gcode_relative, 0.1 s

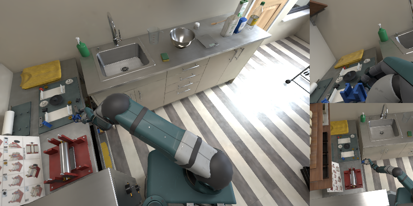R 368 656 217, -19 89 -42, 98 20 -1, 19, tips 16 28 124, 24 62 125, 6 62 125. Base. Camera 9 174 971, 53 1 -85, 1 -100 0

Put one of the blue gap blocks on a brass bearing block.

G91 G1 X-14.4 Y18.2 Z2.1 A0.0 B0.0 C1.7 S4.6
